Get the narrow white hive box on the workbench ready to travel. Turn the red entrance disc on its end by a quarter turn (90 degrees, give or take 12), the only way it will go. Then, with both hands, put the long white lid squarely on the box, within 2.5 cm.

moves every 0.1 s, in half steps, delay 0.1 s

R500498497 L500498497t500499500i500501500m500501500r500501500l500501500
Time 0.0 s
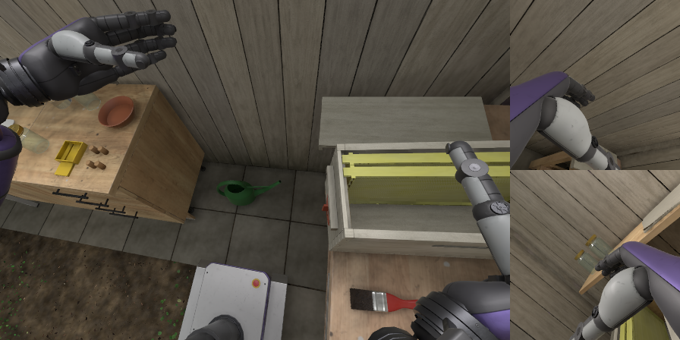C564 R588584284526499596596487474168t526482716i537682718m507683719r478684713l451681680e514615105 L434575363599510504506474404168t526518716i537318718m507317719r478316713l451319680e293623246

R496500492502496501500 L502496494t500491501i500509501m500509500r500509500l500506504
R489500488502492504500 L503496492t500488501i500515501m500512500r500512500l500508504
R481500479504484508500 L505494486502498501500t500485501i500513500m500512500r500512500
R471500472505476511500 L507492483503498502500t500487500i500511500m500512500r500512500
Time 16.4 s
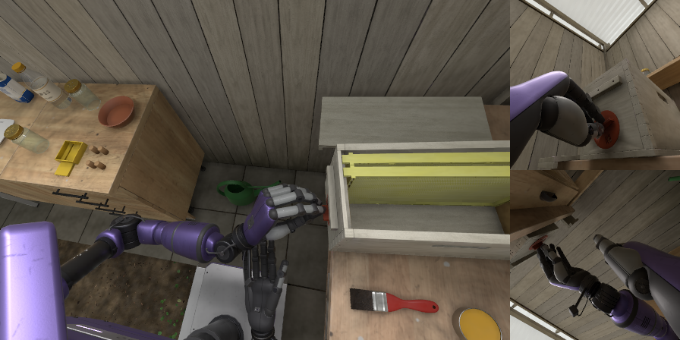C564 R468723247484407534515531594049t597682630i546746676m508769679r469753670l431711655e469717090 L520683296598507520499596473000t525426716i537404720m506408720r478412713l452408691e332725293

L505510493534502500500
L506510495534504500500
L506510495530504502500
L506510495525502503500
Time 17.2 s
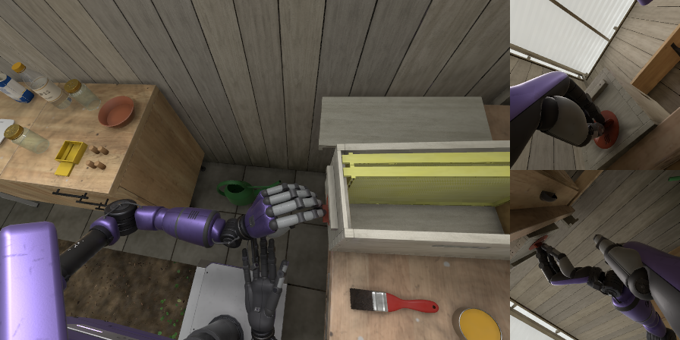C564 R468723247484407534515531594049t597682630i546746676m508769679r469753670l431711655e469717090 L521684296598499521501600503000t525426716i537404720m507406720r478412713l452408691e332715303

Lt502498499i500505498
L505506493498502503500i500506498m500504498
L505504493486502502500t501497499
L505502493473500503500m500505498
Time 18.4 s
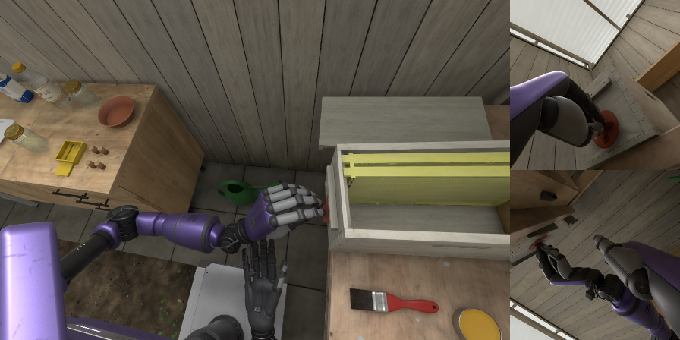C564 R468723247484407534515531594049t597682630i546746676m508769679r469753670l431711655e469717090 L521684296598503520499599488004t527431716i537401719m507399719r478403714l450397693e332720298

Lt500539502i500466501m500471500r500462500l501473499
L500496497t500522500i500476500m500482499r500476498l501481498
Li500490499m500488499r500490498l501491499
Lr500498499
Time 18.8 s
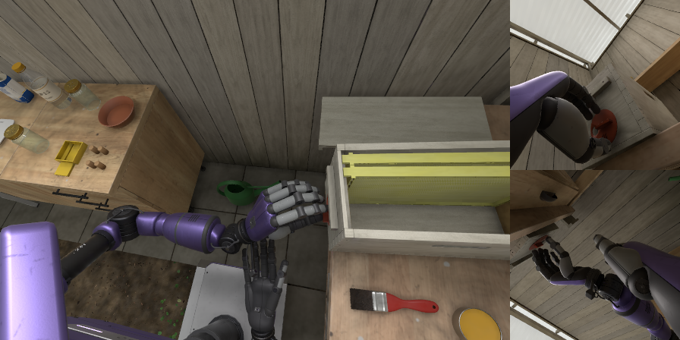C564 R468723247484407534515531594049t597682630i546746676m508769679r469753670l431711655e469717090 L521685296598503520499599488075t527469718i537368719m507368719r478366713l451363691e332720298

Lt500501500i500499500
hold
hold
hold
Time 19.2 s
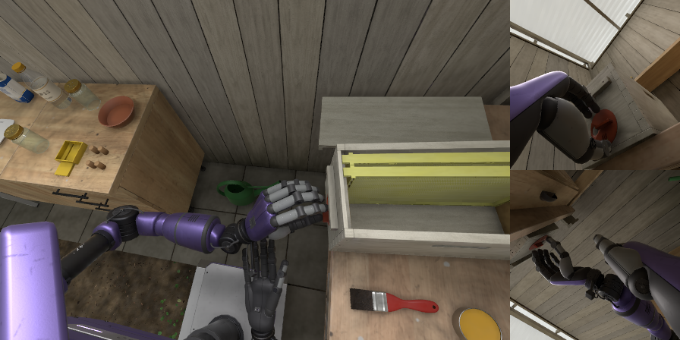C564 R468723247484407534515531594049t597682630i546746676m508769679r469753670l431711655e469717090 L521685296598503520499599488077t526470718i537367719m507366719r478366713l451363691e332720298

L497498498
L494498498
L487498498
L473500500
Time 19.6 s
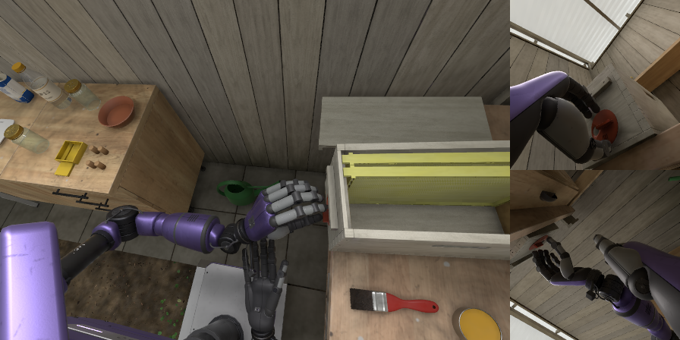C564 R468723247484407534515531594049t597682630i546746676m508769679r469753670l431711655e469717090 L520684296598503520499599488077t526470718i537367719m507366719r478366713l451363691e330720298

L455500505500496500500
L455504515499490502500
L471508524498482503500
L493510534499474504500
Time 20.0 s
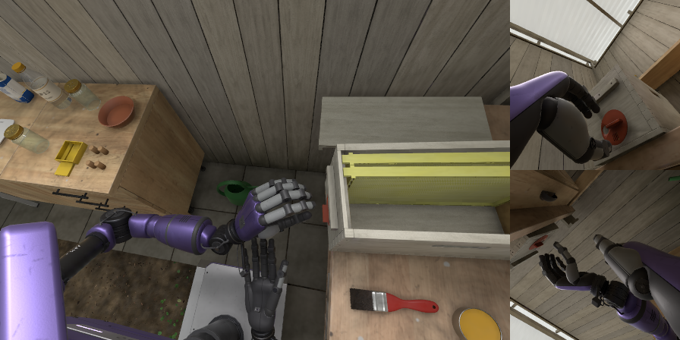C564 R468723247484407534515531594049t597682630i546746676m508769679r469753670l431711655e469717090 L511686300596506527497599487077t526470718i537367719m507366719r478366713l451363691e322724295

L507510542499468504500e527538458
L515508545498464506500e541536456
L518504547498464510500e547532457
L518496551495466514500e551524465
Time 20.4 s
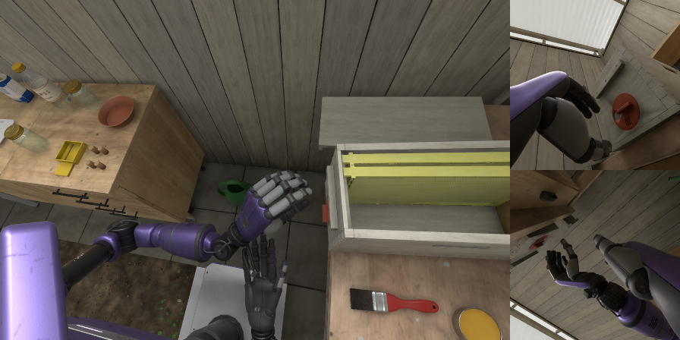C564 R468723247484407534515531594049t597682630i546746676m508769679r469753670l431711655e469717090 L513688314584514552494599484077t526470718i537367719m507366719r478366713l451363691e330732285

L520494555493468517500e556512476
L522486559491472520500e559498493
L523478561487478522500e560482513
L526472564484486526500e552460537
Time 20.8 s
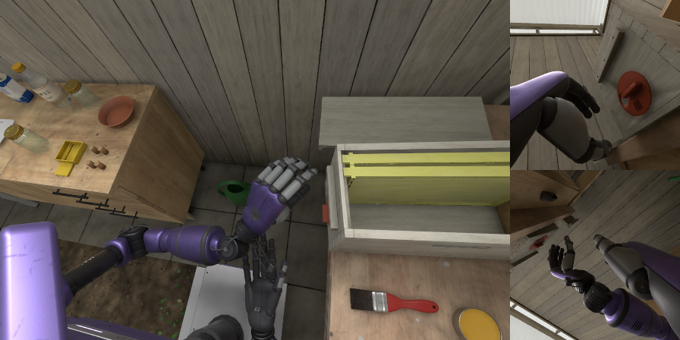C564 R468723247484407534515531594049t597682630i546746676m508769679r469753670l431711655e469717090 L518687329570532564482595473077t527470718i537367719m507366719r478366713l451363691e342732283

L525464569483492527500e545440558
L521460574483502527500e527420580
L519462574483510525500e504404596
L513468582486520517500e474400596
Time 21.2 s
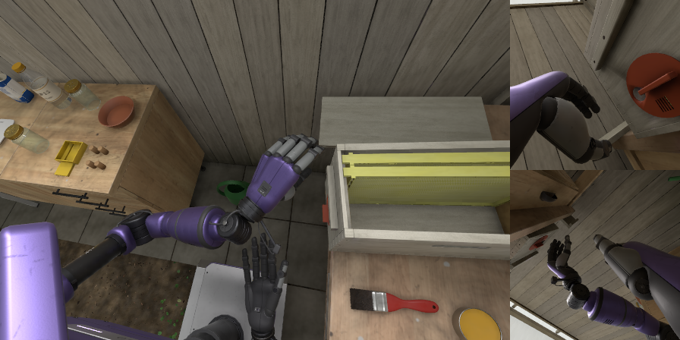C564 R468724247484407534515532594049t597682630i546746676m508769679r469753670l431711655e469717090 L522682343563552558464585462077t527470718i537367719m507366719r478366713l451363691e349715299

L507476591488526511500e449402589
L500494598493530500500e437426566
L494508603498530489500e435460537
L490526598504528481500e454508502
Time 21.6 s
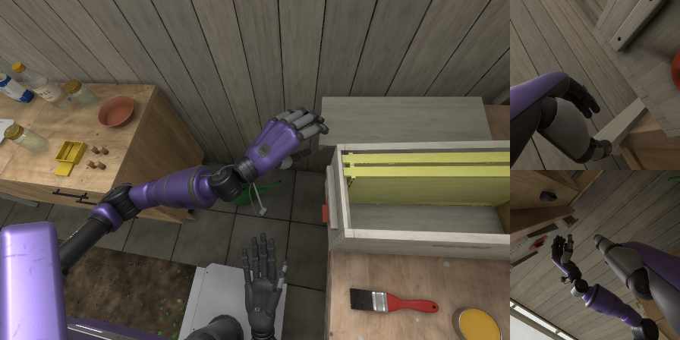C564 R468724247484407534515532594049t597682630i546746676m508769679r469753670l431711655e469717090 L524683366572557539452582468077t527469718i537367719m507366719r478366713l451363691e338695316

L487534588507522476500e485560465
L489544575511516474500
L494550564511510474500
L497556559511506474500
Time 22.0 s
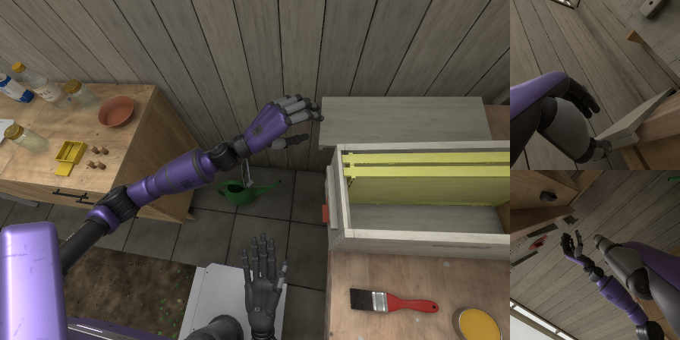C564 R468723248484407534515532594049t597682630i546746676m508769679r469753670l431711655e469717090 L523691382586541530463591482077t527469718i537367719m507366719r478366713l451363691e337707308

L504556554511502474500e613586399
L510558549510500475500e618546422
L515546538508496479500e607512453
L517534522505494486500e581488479
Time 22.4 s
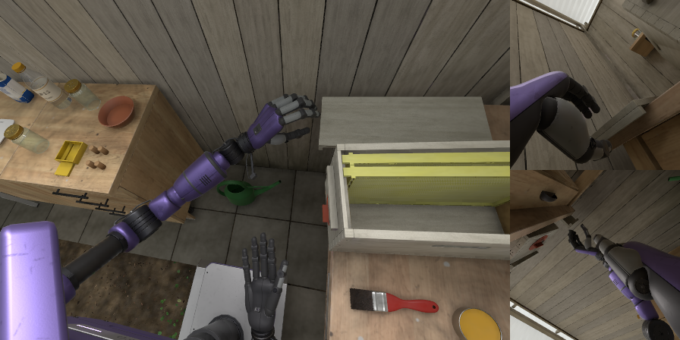C564 R468724247484407534515532594049t597682630i546746676m508769679r469753670l431711655e469717090 L525701392593523529479597492077t527469718i537367719m507366719r478366713l451363691e357717295

L514514512502494494500e553482494
Le528486502
L503500500498496503500
hold
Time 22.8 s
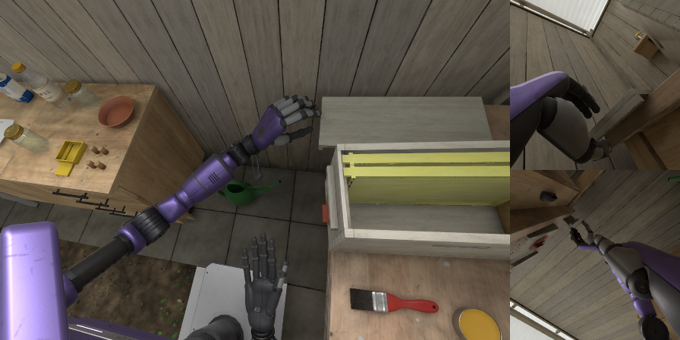C564 R468723247484407534515531594049t597682630i546746676m508769679r469753670l431711655e469717090 L527702393593521531481598492077t527469718i537367719m507366719r478366713l451363691e362716293

hold
L511498495t500494500i500505500m500505500r500505500l500504500e521480508
L522498493e532472510
L537496489t500495500i500505500m500505500r500505500l500504500e544464511
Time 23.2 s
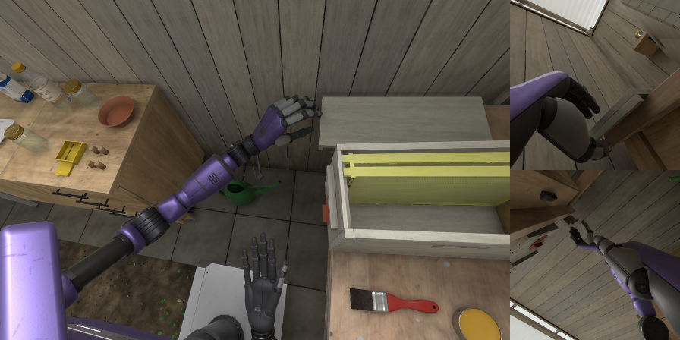C564 R468723247484407534515531594049t597682630i546746676m508769679r469753670l431711655e469717090 L529702393593521531481598491068t527465718i537371719m507370719r478370713l451366691e364715294

L542496488t500496500i500505500m500505500r500505500l500505500e550460513
L539496490t500496500i500505500m500505500r500505500e547458513
L530498492t499496500i500505500m500505500r500505500l500505500e540460513
L519496494t499496500i500505500m500505500r500505500l500505500e531466512
